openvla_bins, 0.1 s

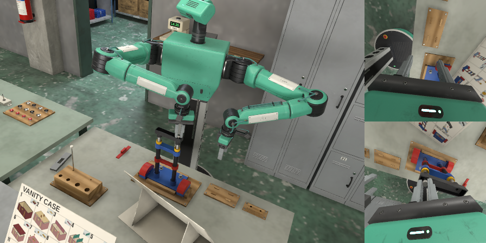R -15 59 1338, -11 83 55, -99 -7 -9, 12. L 199 156 1439, -11 82 56, -45 45 -77, 60. Base. Camera 1141, 10 -83 -55

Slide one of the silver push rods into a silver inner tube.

128 128 128 128 128 128 52 128 128 128 128 128 128 139 128 128 128
